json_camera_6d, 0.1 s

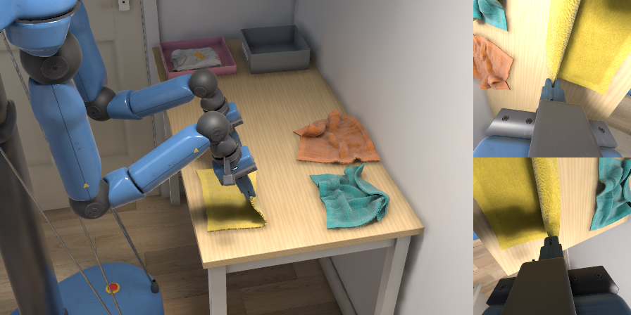R 31 86 1545, 38 70 61, 90 -42 -9, 3. L -1 -35 1723, 38 70 61, -91 42 9, 5. Base. Camera 1093, 0 -80 -60
{"right": {"position": [0.031, 0.086, 1.545], "rotation": [-0.192, -0.586, 0.787, 0.905, -0.417, -0.090], "gripper": 0.003}, "left": {"position": [-0.001, -0.035, 1.723], "rotation": [0.189, 0.583, -0.790, -0.905, 0.415, 0.090], "gripper": 0.005}, "base": [0.000, 0.000, 0.000]}

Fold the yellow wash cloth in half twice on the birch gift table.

{"right": {"position": [0.010, 0.096, 1.547], "rotation": [-0.183, -0.584, 0.790, 0.881, -0.455, -0.132], "gripper": 0.000}, "left": {"position": [-0.017, -0.027, 1.725], "rotation": [0.180, 0.582, -0.793, -0.881, 0.453, 0.132], "gripper": 0.006}, "base": [0.000, 0.000, 0.000]}
